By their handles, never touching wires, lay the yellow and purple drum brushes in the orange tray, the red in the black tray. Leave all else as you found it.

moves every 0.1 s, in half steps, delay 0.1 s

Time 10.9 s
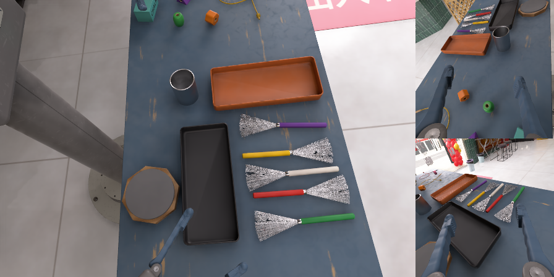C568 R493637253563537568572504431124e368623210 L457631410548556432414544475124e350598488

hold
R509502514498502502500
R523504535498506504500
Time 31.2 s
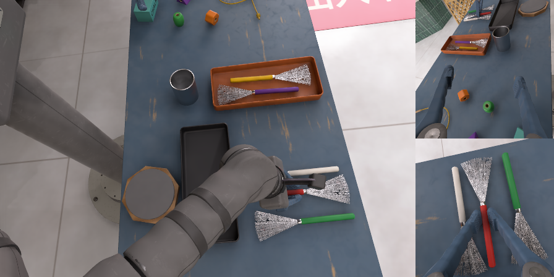C568 R538669279547588502505500400013e450578227 L457631410548556432414544475124e350598488

R500454500
R496422500500496500500
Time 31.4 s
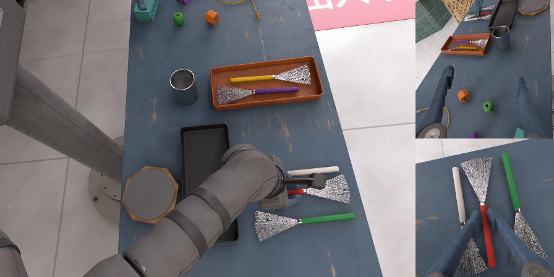C568 R538668279547588502505500400013e450578227 L457631410548556432414544475124e350598488

R488406500500492502500
R474412503500478502500
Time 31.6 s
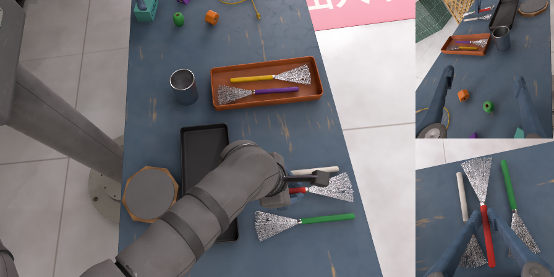C568 R538661279547588502506500400013e449575225 L457631410548556432414544475124e350598488

R464434503500466502500
R456460504500456500500
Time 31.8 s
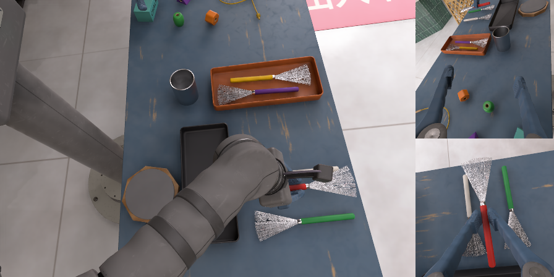C568 R535653279546589505512500401013e447571223 L457631410548556432414544475124e350598488

R454476506500452500500
R450488506500452500500
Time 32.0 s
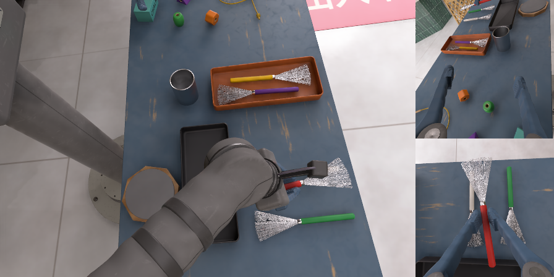C568 R531650279545589513528499404013e442569217 L457631410548556432414544475124e350598488

R450494506500452500500
R448498504500452500500
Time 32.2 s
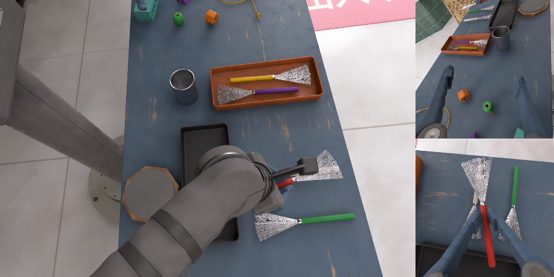C568 R528649280543589517538499408013e441568215 L457631410548556432414544475124e350598488

R448498504502452500500e467494471
R448498504502450502500
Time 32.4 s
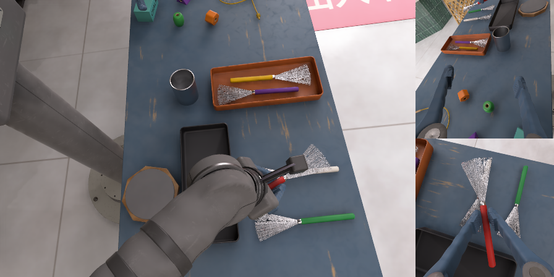C568 R523649280541588523551499414013e437568213 L457631410548556432414544475124e350598488

R450498504500452502500
R450500504500452502500
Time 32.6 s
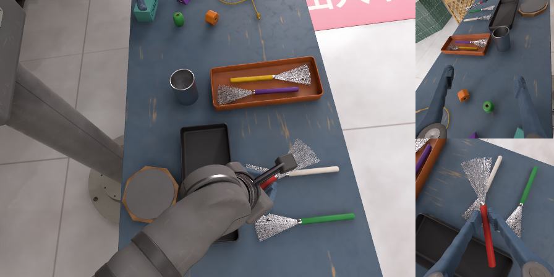C568 R519649281537588529563499422013e434568210 L457631410548556432414544475124e350598488

R448500504500452500500
R448500504500450500500
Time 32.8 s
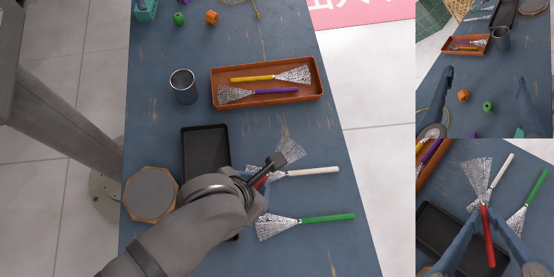C568 R515649281532589533573499432013e432568209 L457631410548556432414544475124e350598488

R448500504500450500500
R448502504500452502500
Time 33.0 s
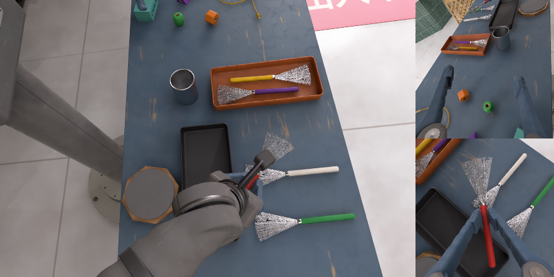C568 R510649281527589538582499443013e430568207 L457631410548556432414544475124e350598488

R448504504502452502500
R448506502500452502500
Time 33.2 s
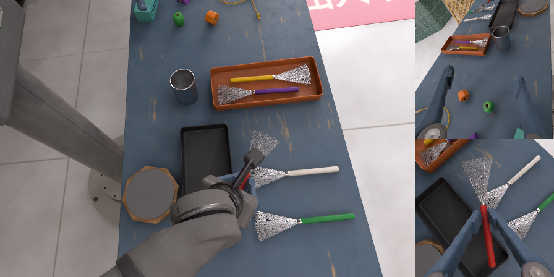C568 R506649282521589541589499455013e429568206 L457631410548556432414544475124e350598488

R448508502500452500500
R450510502500452500500
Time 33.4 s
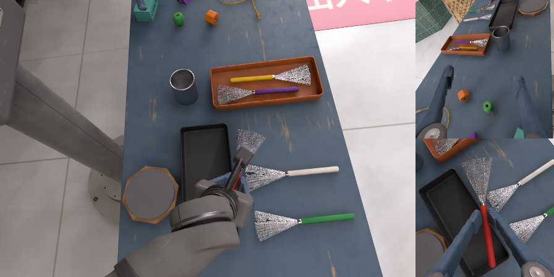C568 R501650282515589544595500468013e428568205 L457631410548556432414544475124e350598488

R450514502500452500500
R448520502500452502500
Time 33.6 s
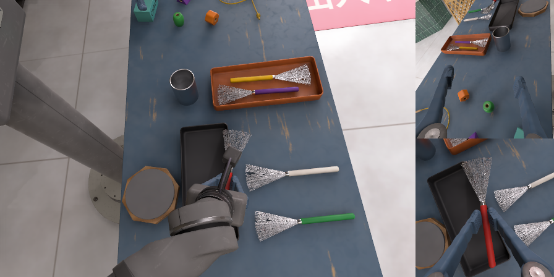C568 R497651282509589545598499482013e427569205 L457631410548556432414544475124e350598488

R444526502500456502500
R446528502500468502500
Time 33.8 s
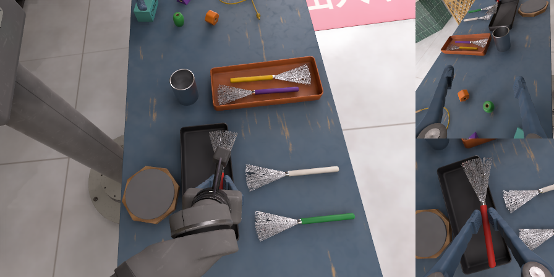C568 R493652282503589546600500495013e427569205 L457631410548556432414544475124e350598488

R454526502500482500500
R470518501
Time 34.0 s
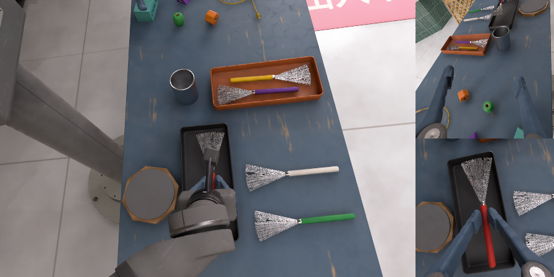C568 R488655283498589546600500505013e427570205 L457631410548556432414544475124e350598488

hold
hold
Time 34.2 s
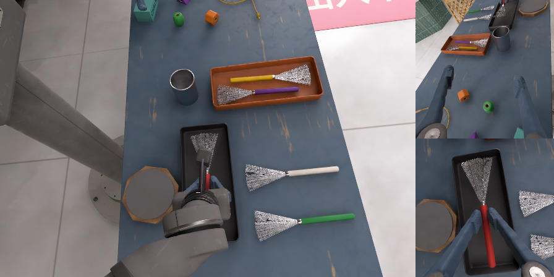C568 R486656283497589546600500507013e426571204 L457631410548556432414544475124e350598488

hold
hold
R500518500e508498504
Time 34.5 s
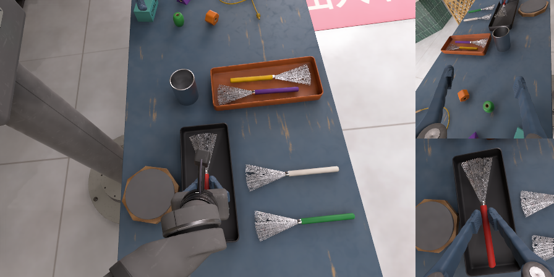C568 R485656283497589546600500507013e425571204 L457631410548556432414544475124e350598488

R500536500500500502500
R500552500
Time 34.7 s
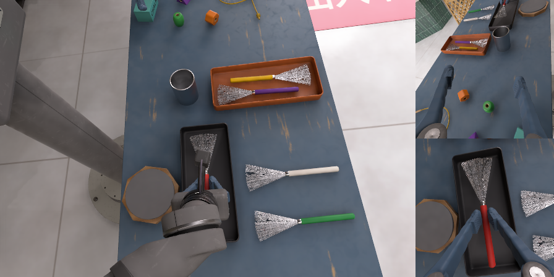C568 R485658283497589546600500507013e425571204 L457631410548556432414544475124e350598488

R500554500
R500544500
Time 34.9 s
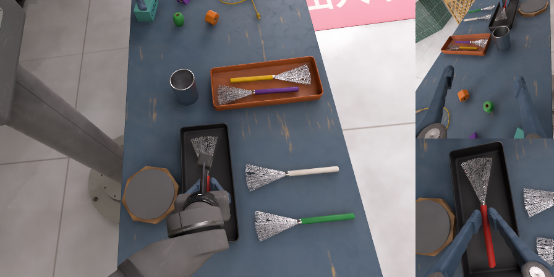C568 R485662283496589546600501507013e427571205 L457631410548556432414544475124e350598488

R500532500
hold
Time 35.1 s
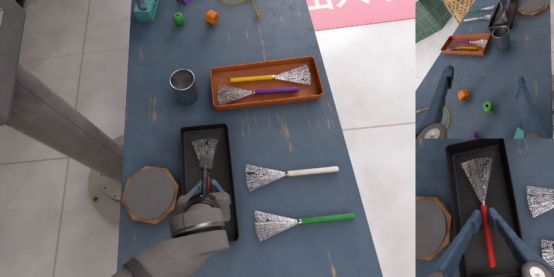C568 R485666283496589546600501507013e428573206 L457631410548556432414544475124e350597488

hold
R500502500
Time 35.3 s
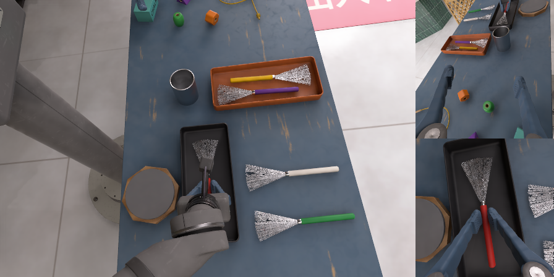C568 R485668283496589546600501507013e428574206 L457631410548556432414544475124e350597488

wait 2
R500500500502500500511
hold
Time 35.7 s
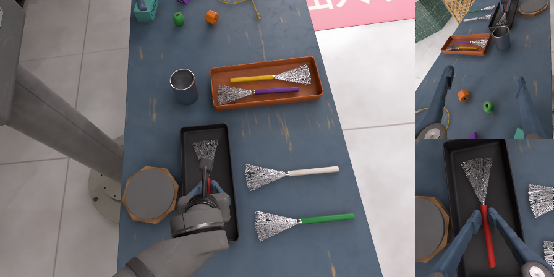C568 R485668283496589546600501507013e428574206 L457631410548556432414544475124e350597488

hold
hold
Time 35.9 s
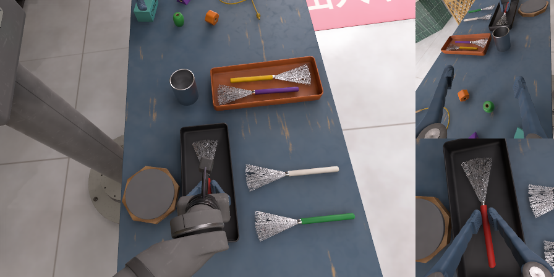C568 R485668283496588547600501507013e428574206 L457631410548556432414544475124e350598488

hold
hold
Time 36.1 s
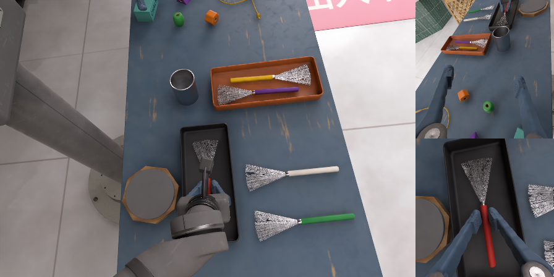C568 R485668283497588547600500507022e428574206 L457631410548556432414544475124e350598488

R500488500
R500468500
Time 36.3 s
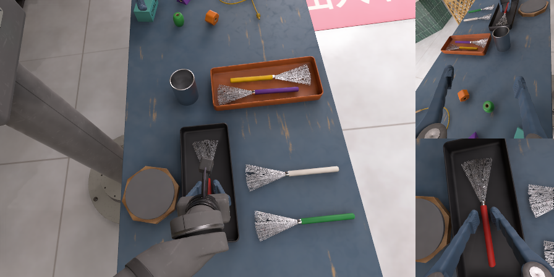C568 R485668283497588547600500507024e428574206 L457631410548556432414544475124e350598488

R500440500
R498418498
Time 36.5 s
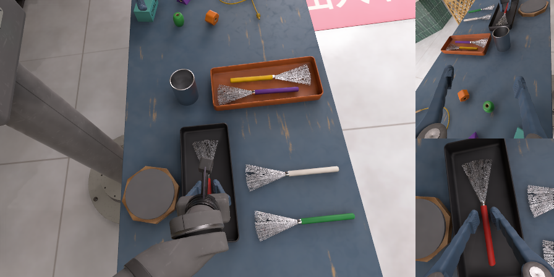C568 R485666283497588547600500506024e428573206 L457631410548556432414544475124e350598488

R494400492500506500540
R483390483500516500540
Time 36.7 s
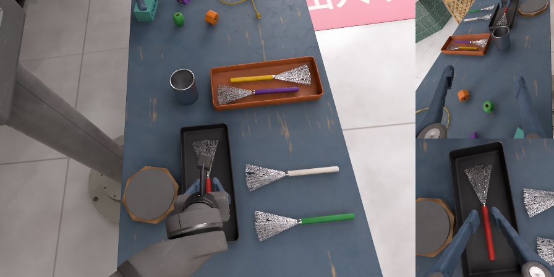C568 R485660283497588547600500506024e426571204 L457631410548556432414544475124e350598488

R471392465500526500540
R454402450500536500540
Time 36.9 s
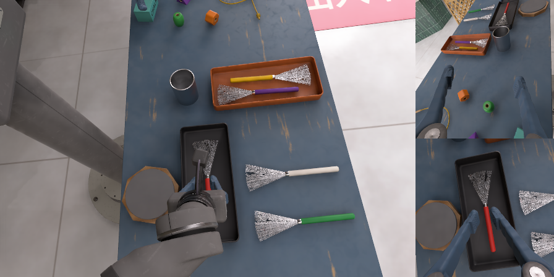C568 R484651282499588547600500503024e422569202 L457631410548556432414544475124e350598488

R446418440500538502540
R442434436500538502540
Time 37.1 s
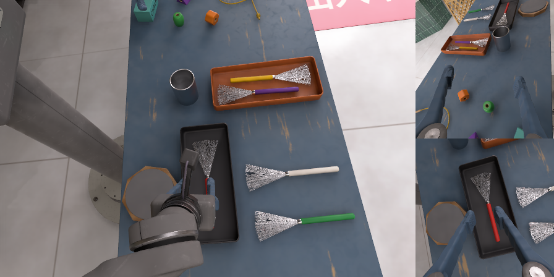C568 R481642278504588547600499493053e414567198 L457631410548556432414544475124e350598488

R446448438502532502540
R450460444502524500540
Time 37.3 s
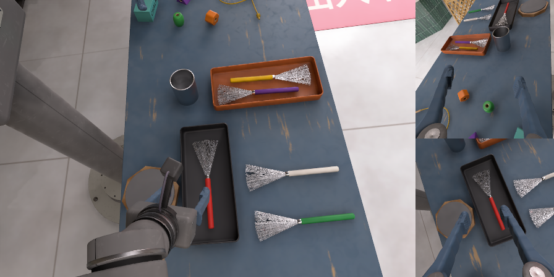C568 R476635273509588546598500482064e403567194 L457631410548556432414544475124e350598488

R462472459500514500540
R479484477500506500540
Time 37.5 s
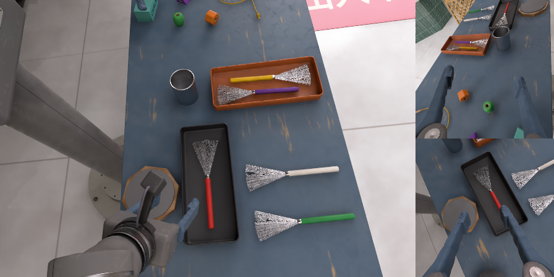C568 R471631268513588546596500473064e393568192 L457631410548556432414544475124e350598488

R492494492500502502540
R498498498500500502540
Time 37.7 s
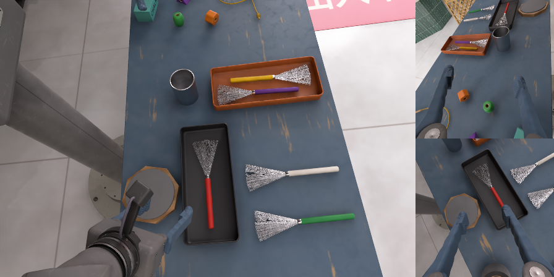C568 R469630265515588545596499471082e389569191 L457631410548556432414544475124e350598488

R500500500500500502521
hold
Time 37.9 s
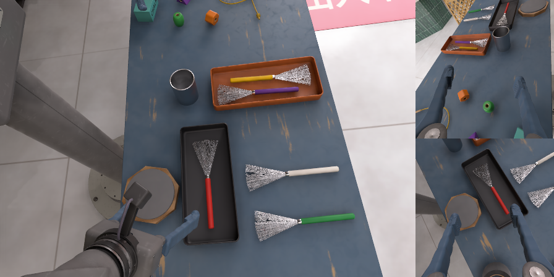C568 R469629265514588545596500471104e388569191 L457631410548556432414544475124e350598488

hold
hold
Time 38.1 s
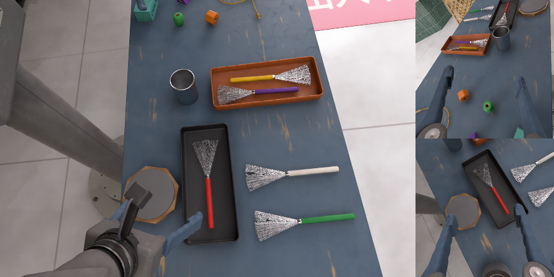C568 R469629265514588545596500471124e389569191 L457631410548556432414544475124e350598488

hold
hold
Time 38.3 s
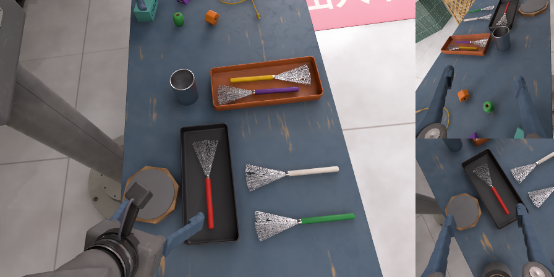C568 R469629265514588545596500471124e389569191 L457631410548556432414544475124e350598488

hold
hold
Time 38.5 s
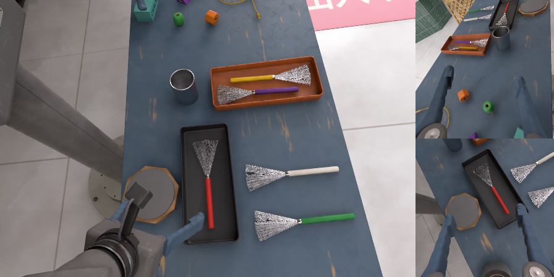C568 R469629265514588545596500471124e389569191 L457631410548556432414544475124e350598488

hold
hold
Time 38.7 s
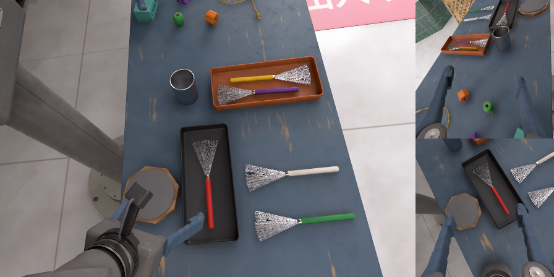C568 R469629265514588545596500471124e389569191 L457631410548556432414544475124e350598488

hold
hold
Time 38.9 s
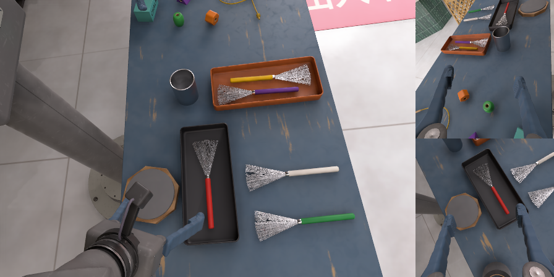C568 R469629265514588545596500471124e389569191 L457631410548556432414544475124e350598488

done
